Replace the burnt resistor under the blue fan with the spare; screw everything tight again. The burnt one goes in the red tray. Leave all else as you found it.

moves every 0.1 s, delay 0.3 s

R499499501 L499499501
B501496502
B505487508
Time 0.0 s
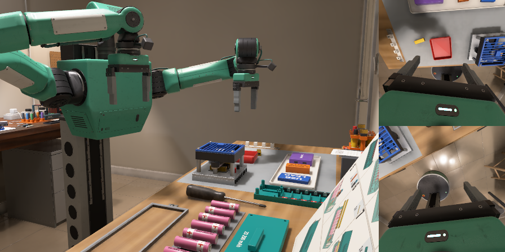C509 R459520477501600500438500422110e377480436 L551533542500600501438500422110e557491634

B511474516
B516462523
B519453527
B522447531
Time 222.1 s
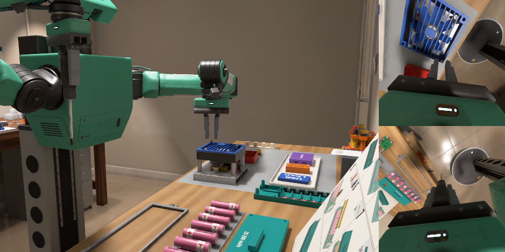C509 R436506428500600500429500570029e359477383 L517554513499600500401499516018e539514602

hold
L499499501499500499482
hold
L499499501500500500500
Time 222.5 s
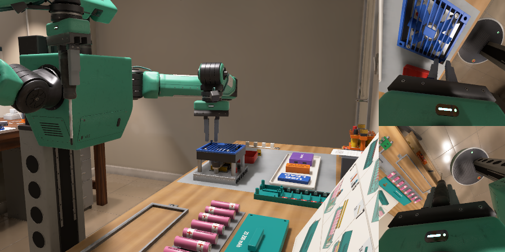C509 R436506428500600500429500570029e359477383 L518555513499600500401499516018e539514602

hold
hold
L500500501
hold
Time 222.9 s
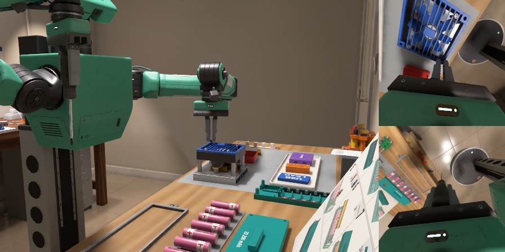C509 R436506428500600500429500570029e359477383 L517555513500600500401500516007e539514602

hold
L500499501500477500500
L500499501500453500500
L499499501500443500500e500499499
L500499501500443500500
L500498501499442500500
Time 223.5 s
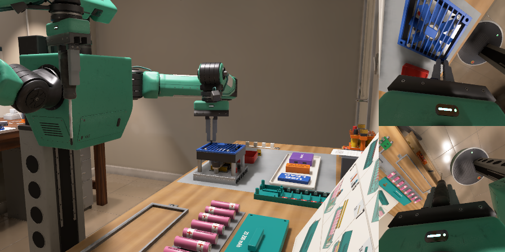C509 R436506428500600500429500570029e359477383 L517555513500600500400500492007e539515602

L500498501499446500500e500499501
L500498501500466500500
hold
L499499501500498500500
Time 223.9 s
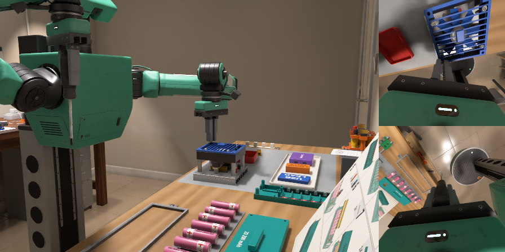C509 R436506428500600500429500570029e359477383 L517555513500600500441500419007e539514602

hold
hold
hold
Re501503501 L500493501
